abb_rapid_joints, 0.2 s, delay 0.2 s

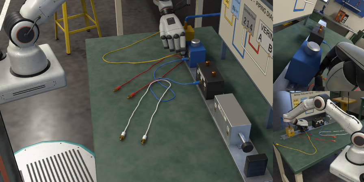R joints -4 53 71 -77 94 110, 726 -141 892, 9 -25 -96, -35 -91 20, 0, tips 23 54 154, 26 79 157, 9 64 89, -15 61 80, -31 59 72. Torso joints 538. Base. Camera -72 -1438 1778, 32 75 -58, 91 -42 -4
MoveAbsJ [-4.3,53.1,70.6,-76.6,93.7,110.0], vmax, fine, tool0;
g_MoveTo 0.0;
Set_thumb [23.0,53.7,153.9];
Set_index [26.0,79.1,156.7];
Set_middle [9.2,64.1,89.2];
Set_ring [-14.6,60.9,79.6];
Set_little [-31.2,59.5,72.2];
Set_torso [538.5];
Set_base [0.0,0.0,0.0];

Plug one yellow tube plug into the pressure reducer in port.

MoveAbsJ [-4.4,52.9,71.1,-76.6,93.6,110.2], vmax, fine, tool0;
Set_thumb [23.4,67.6,146.9];
Set_index [28.9,64.0,148.5];
Set_ring [-14.9,61.1,79.7];
Set_little [-30.6,59.5,72.3];
Set_base [0.2,-0.1,0.0];
